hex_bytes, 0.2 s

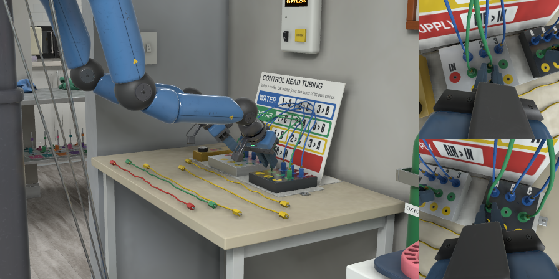R 177 400 1682, 38 74 55, 82 0 -58, 14. L 93 401 1829, 67 74 6, 9 1 -100, 14. Base. Camera 466, 0 20 98, 100 -1 0

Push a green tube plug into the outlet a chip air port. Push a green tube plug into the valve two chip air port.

7C480F83E800800800FFF7CE801839800800800FF2800800800
